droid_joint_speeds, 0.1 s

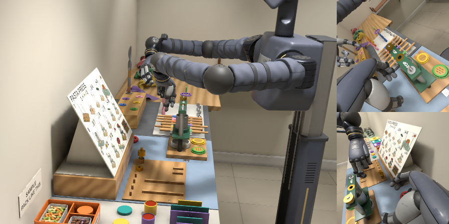R joints 64 65 -59 90 127 -70 -8, 502 -243 1056, -42 53 -73, 78 62 0, 62, tips 14 8 124, 24 85 125, 6 85 125, -10 40 66, -22 39 60. L joints 89 23 -91 88 119 -65 -54, 477 -25 1011, -1 0 -100, 37 93 0, 43, tips 15 -18 124, 24 -75 125, 6 -76 126, -10 -41 65, -21 -39 59. Torso joints 718. Base. Camera 717 1595 1521, -14 -94 -31, -99 13 6

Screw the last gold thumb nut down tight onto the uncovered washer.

[0.01, -0.01, 0.00, -0.02, 0.00, -0.01, 0.00, 0.35, 0.000, 0.000, 0.000, 0.000, 0.000, 0.000, 0.000, 0.000, 0.000, 0.000, 0.000, 0.000, 0.000, 0.000, 0.000, -0.08, 0.32, -0.12, 0.07, -0.29, 0.34, 0.42, 0.55, 0.000, 0.000, 0.000, 0.000, 0.000, 0.000, 0.000, 0.000, 0.000, 0.000, 0.000, 0.000, 0.000, 0.000, 0.000, -0.002, 0.000, 0.000, 0.00]
